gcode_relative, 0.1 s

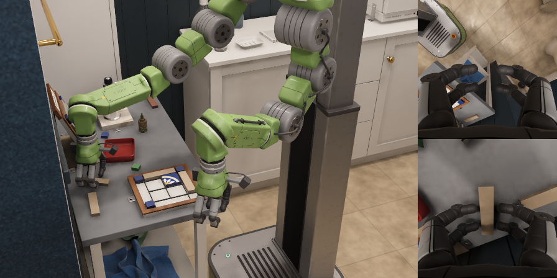R 627 -47 8, 0 0 -100, 47 88 0, 30, tips 18 -23 130, 18 23 130, -18 23 131, -18 -23 131. L 396 380 139, 0 -1 -100, 63 78 -1, 30, tips 18 23 130, 18 -23 130, -18 -23 131, -18 23 130. Base. Camera 771 1377 1049, -29 -79 -54, -94 35 -1

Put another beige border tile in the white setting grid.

T1 G91 G1 X0.0 Y-0.1 Z-1.0 A0.0 B0.0 C0.0 S26.6
T1 M100 (thumb) 0.0 4.6 0.0
T1 M100 (index) 0.0 -3.1 0.1
T1 M100 (middle) 0.0 -3.1 0.1
T1 M100 (ring) 0.0 3.1 0.1
T2 G91 G1 X0.0 Y0.0 Z0.0 A0.0 B0.0 C0.0 S29.4
